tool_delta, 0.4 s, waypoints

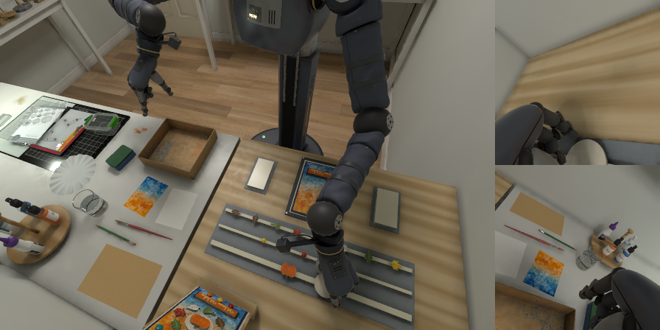R -337 463 566, 0 100 0, -60 0 -80, 65, tips 15 -8 124, 15 99 126, 6 44 74, -10 40 66, -21 39 59. L 131 685 72, 1 100 -2, -29 2 96, 47, tips 15 -4 124, 15 -90 126, 6 -43 74, -10 -40 66, -21 -39 59. Base. Camera 705, -9 83 55, 99 11 0

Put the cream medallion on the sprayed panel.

R500500500500500500501t500501500i500504499m500500500r500500499l500500500 L500500502500500500493t500492500i500506500m500500500r500499499l500500500
